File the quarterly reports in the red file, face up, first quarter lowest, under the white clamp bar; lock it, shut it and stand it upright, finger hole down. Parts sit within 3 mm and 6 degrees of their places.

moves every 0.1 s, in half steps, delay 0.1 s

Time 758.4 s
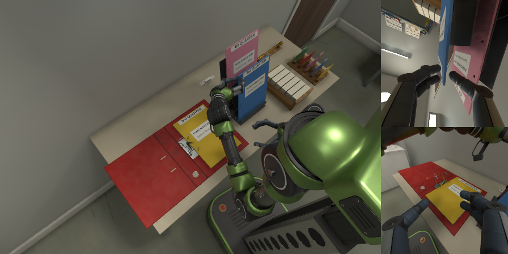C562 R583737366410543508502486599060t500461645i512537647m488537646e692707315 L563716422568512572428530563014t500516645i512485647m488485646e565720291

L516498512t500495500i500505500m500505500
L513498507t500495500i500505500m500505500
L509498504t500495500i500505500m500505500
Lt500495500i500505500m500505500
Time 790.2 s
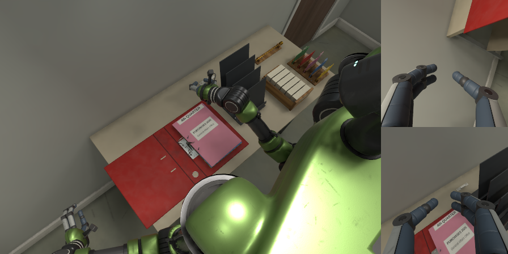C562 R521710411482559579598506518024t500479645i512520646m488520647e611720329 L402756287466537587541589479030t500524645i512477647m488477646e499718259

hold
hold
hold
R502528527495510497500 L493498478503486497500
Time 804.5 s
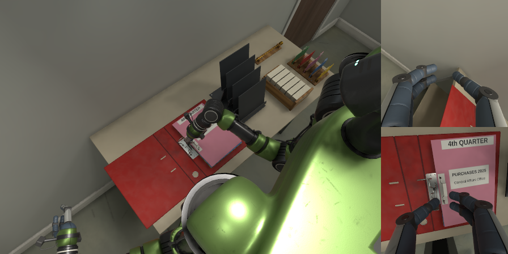C562 R517756370501598521577486562018t500482646i512517647m488517647e605721334 L397738283449550570536438570030t500524645i512477647m488477646e501719257

R537536455
R538542460t500499500
R535548463
R530550470
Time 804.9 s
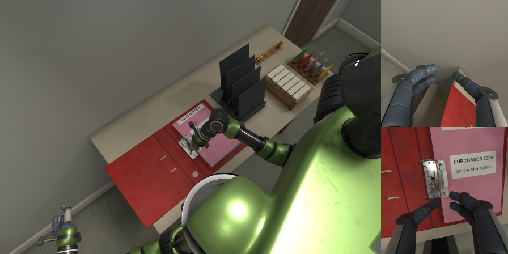C562 R523763363501598521577486562018t500482646i512517647m488517647e614720330 L397738283449550570536438570030t500524645i512477647m488477646e501719257

R522548474t500499500
R517544481
R516536485
R523498491t500499500
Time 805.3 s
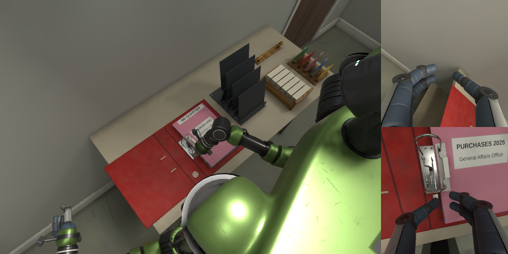C562 R527771359501598521577486562018t500482645i512517647m488517647e620719328 L397738283449550570536438570030t500524645i512477647m488477646e501719257

R530456493500500502500
R532426495496502509500
R530418497490504516500
R522422495484506525500
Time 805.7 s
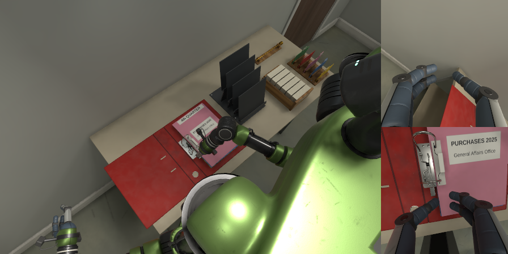C562 R531762358497598518578491562019t500481645i512517647m488517647e625717325 L397738283449550570536438570030t500524645i512477647m488477646e501719257

R516428493481506530500
R509440490478508534500
R503452488479508536500
R501458486479510536500
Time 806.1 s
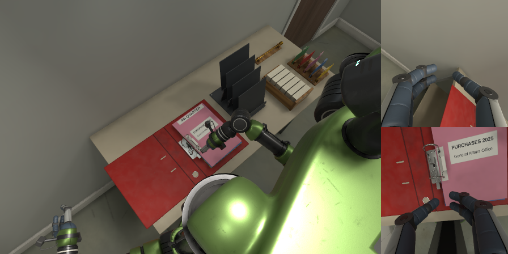C562 R532751356479598507580513559019t500481645i512517647m488517647e630715317 L397738283449550570536438570030t500524645i512477647m488477646e501719257

R501458486479510536500
R501454486479510536500
R501452486479510536500
R501452486479508536500
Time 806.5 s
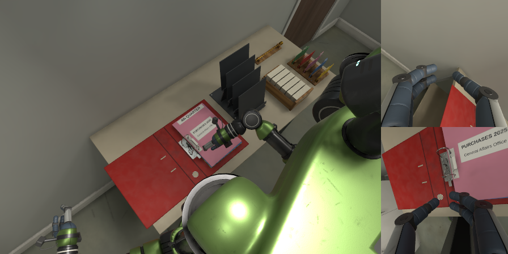C562 R532745354461592498578534552019t500481645i512517647m488517647e633712311 L397738283449550570536438570030t500524645i512477647m488477646e501719257

R501456486480508534500
R500470492486506523500
R501484496493504513500
hold
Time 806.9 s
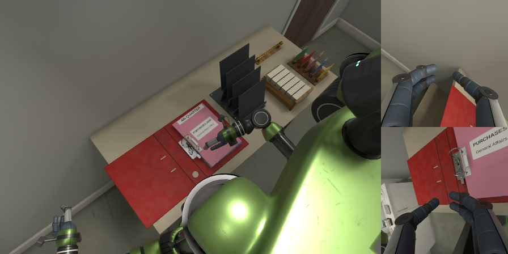C562 R531738352446583491573552544019t500481645i512517647m488517647e633709302 L397738282449550570536438570030t500524645i512477647m488477646e501719257

hold
hold
B500501497
B498503489
B496506476
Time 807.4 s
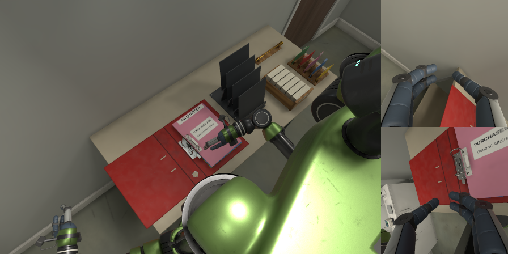C562 R531738352445583491573553543019t500481645i512517647m488517647e633709300 L397738283449550571536438570030t500524645i512477647m488477646e501719257

B494510464
B492514452
B491517443
B490518434
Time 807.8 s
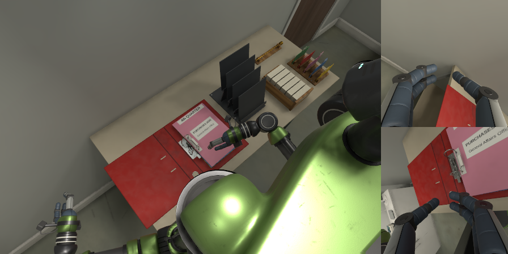C562 R538738351444583498577553534019t500481645i512517647m488517647e633709287 L396738299458550576544438565030t500524645i512477647m488477646e496719261

B489520428
B488521423
B488522421
B488522421
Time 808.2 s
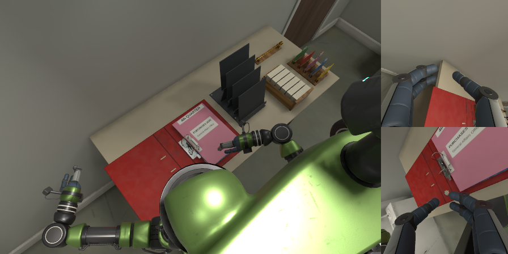C562 R549738348445583510583553517019t500481645i512517647m488517647e628709264 L400738327475550583557438554030t500524645i512477647m488477646e489719270

B489522423
B489521427
B490519433
B491516442
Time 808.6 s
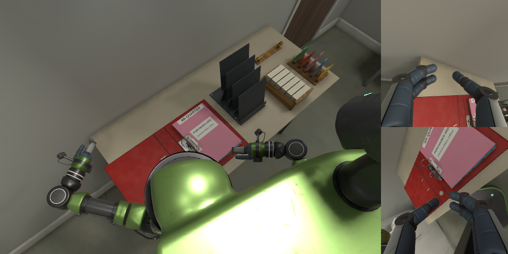C562 R560738343448583522585553499019t500481645i512517647m488517647e619709244 L409738355494550587567438540030t500524645i512477647m488477646e484719279

B493513452
B494510463
B496507474
B498504487
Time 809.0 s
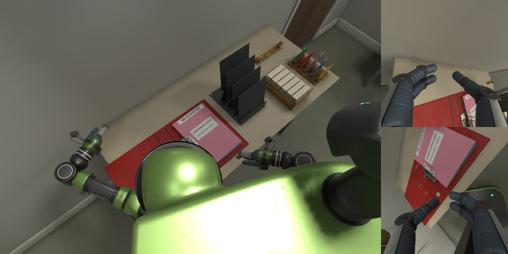C562 R566738338452583528584553487019t500481645i512517647m488517647e612709234 L418738371505550587572438531030t500524645i512477647m488477646e482719285

hold
hold
hold
hold
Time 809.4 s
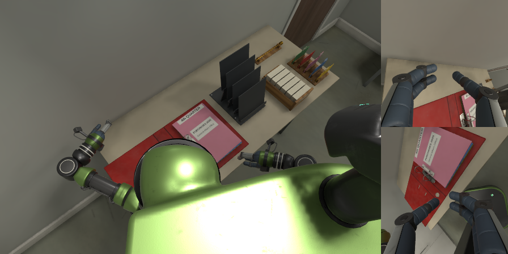C562 R566738338452583529584553486019t500481645i512517647m488517647e612709234 L419738372507550587573438530030t500524645i512477647m488477646e482719285

hold
R490494508501500515500t500505500i500495500m500494500 L493528468501494488500
R479488520501500529500 L484558439500488475500
R472484530502500542500t500505500i500495500m500494500 L481584413500484465500
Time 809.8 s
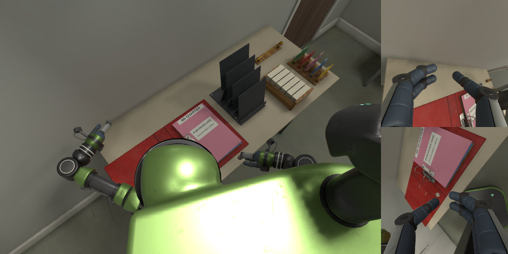C562 R565737339449581529581556486014t500484645i512515647m488514647e611710235 L419740370507549587570436531030t500524645i512477647m488477646e483719284

R470482532504502546500t500505500i500495500m500494500 L482590410499482461500
R470484532504502546500t500505500i500495500m500494500 L483590408499482461500
R470484530504502546500t500505500i500495500m500494500 L481590405497482462500
R472484532504500546500t500505500i500495500 L478586402497482462500
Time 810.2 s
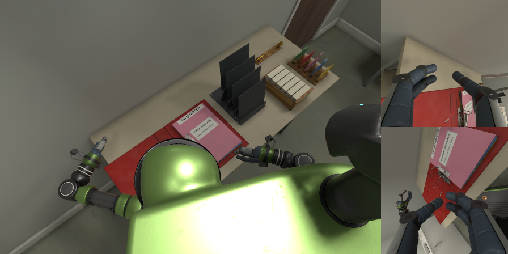C562 R559734344430565530564576487002t500490645i512509647m488507647e610712239 L415756355509547588550422537030t500524645i512477647m488477646e482719281

R472484532504500546500t500501499i500499499m500498499 L478584402496480464500
R470482532504500546500t500504498i500496498m500495498 L480580401494480464500
R472484530502502542500t500507497i500494498m500494497 L484580404494478464500
R481488520501502529500t500508497i500494498m500493497 L502584412495480462500
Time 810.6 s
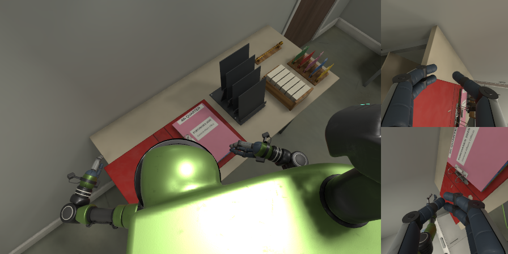C562 R554731350415543531541590488000t500494644i512505645m488503646e611714245 L411770338509547588527414543030t500524645i512477647m488477646e476718278

R491494510t500504498i500497499m500496498 L519584428496480464500
R500498502501500506500t500501500i500500501m500499499 L523562454498486475500
Ri500500501 L515532479
R502500499t500501500i500499500
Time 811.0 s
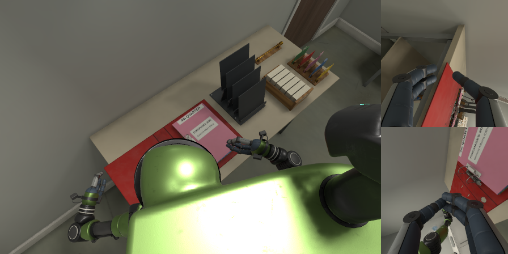C562 R552729352412534532532594488000t500495644i512504646m488503646e612715247 L413783327509546588506411546030t500524645i512477647m488477646e472717275

Ri500499499 L502500499498500500500
L502498500
Rm500498500
hold
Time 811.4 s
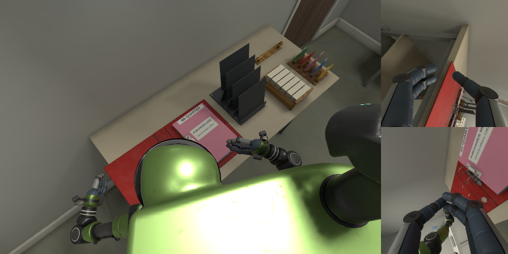C562 R552729352411534532532594488000t500494645i512504646m488503646e612715247 L414784326509547588505412547030t500524645i512477647m488477646e473717275

R504500501500506500500 L511498507
R509500504500514500500m500498499 L530498521
R511500505500518500500 L547498536
L557498544
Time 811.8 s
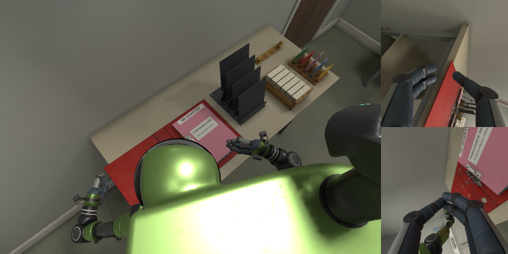C562 R552730352413534536532594487000t500494645i512504646m488503646e612714245 L416784328509547588505412547030t500524645i512477647m488477646e478718276

L548482540
R504498501500502500500 L533456526500500500500
L517428514498502500500
L514408510498504500500
